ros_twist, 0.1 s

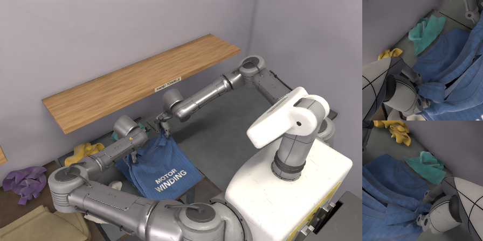R 664 -94 183, -33 -4 -94, 93 11 -34, 0, tips 18 49 132, 26 64 135, 6 64 136, -11 58 131. L 651 104 173, -36 4 -93, -93 12 36, 2, tips 17 -43 134, 26 -59 136, 8 -62 137, -11 -53 132. Base. Camera -101 453 1139, 57 -47 -67, -64 -77 0

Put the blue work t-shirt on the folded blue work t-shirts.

right_twist: {linear: {x: 0.092, y: -0.012, z: -0.083}, angular: {x: 0.00, y: -0.12, z: 0.01}}
right_gripper: {position: 0.000}
right_thumb: {thumb_x: 0.000, thumb_y: 0.000, thumb_z: 0.000}
right_index: {index_x: 0.000, index_y: 0.000, index_z: 0.000}
right_middle: {middle_x: 0.000, middle_y: 0.000, middle_z: 0.000}
right_ring: {ring_x: 0.000, ring_y: 0.000, ring_z: 0.000}
left_twist: {linear: {x: 0.080, y: -0.011, z: -0.077}, angular: {x: 0.00, y: 0.00, z: 0.00}}
left_gripper: {position: 0.000}
left_thumb: {thumb_x: 0.000, thumb_y: 0.000, thumb_z: 0.000}
left_index: {index_x: 0.000, index_y: 0.000, index_z: 0.000}
left_middle: {middle_x: 0.000, middle_y: 0.000, middle_z: 0.000}
left_ring: {ring_x: 0.000, ring_y: 0.000, ring_z: 0.000}
cmd_vel: {linear: {x: 0.000, y: 0.000}, angular: {z: 0.00}}
